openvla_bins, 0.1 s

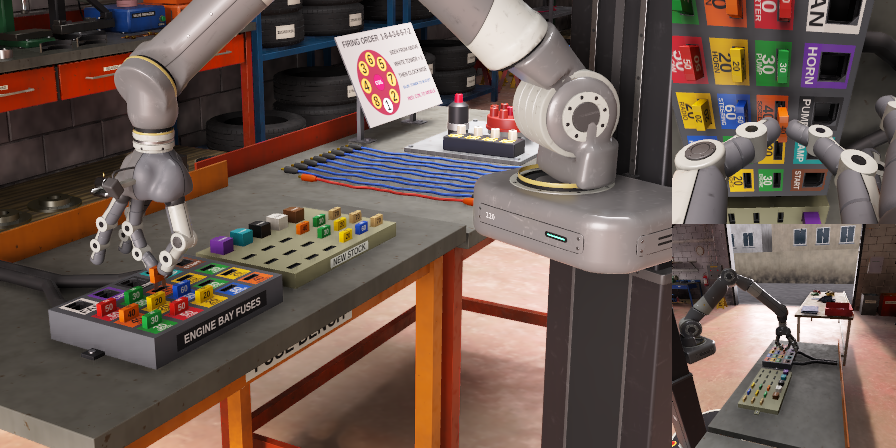R -269 55 1552, -3 95 32, -84 -20 51, 4, tips 0 -15 175, 30 96 176, 0 12 177, -30 95 176. Base. Camera 563, -2 -96 -29

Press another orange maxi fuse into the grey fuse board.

128 129 128 128 128 128 0 128 128 128 128 128 128 128 128 128 128 128 128 128 128 128
